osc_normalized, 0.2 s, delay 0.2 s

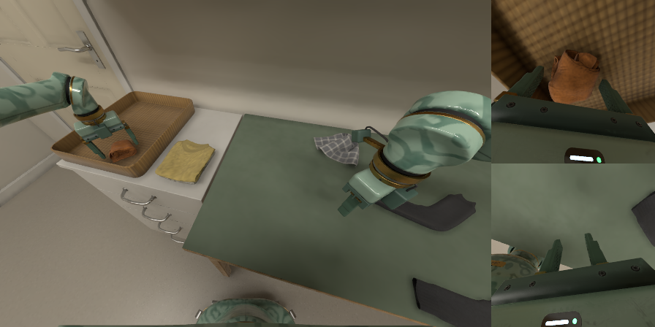R 356 -239 913, -1 1 -100, 43 -91 -1, 42. L 616 456 837, 0 -1 -100, 63 -78 1, 100. Base. Head 0 50. Camera 194 0 1253, 64 0 -77, 0 -100 0

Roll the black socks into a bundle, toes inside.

[0.000, 0.000, 0.000, 0.000, 0.000, 0.000, 0.24, 0.003, -0.004, 0.072, 0.000, 0.000, 0.000, -0.82, 0.000, 0.000, 0.000, 0.000, 0.000]
